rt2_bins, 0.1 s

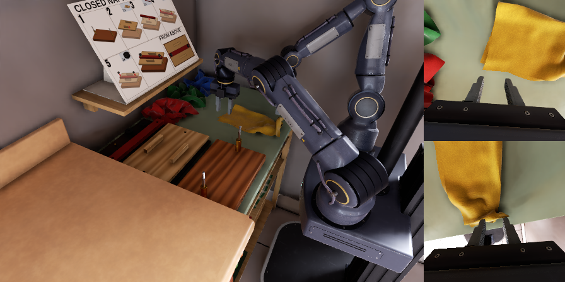R 350 -223 78, 1 0 -100, -14 -99 0, 34. L 562 -130 68, 0 -1 -100, -100 0 0, 41. Base. Camera 161 797 680, 35 -71 -61, -89 -45 1

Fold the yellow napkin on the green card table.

0 127 131 126 128 128 114 177 129 128 126 128 128 128 159 128 128 128
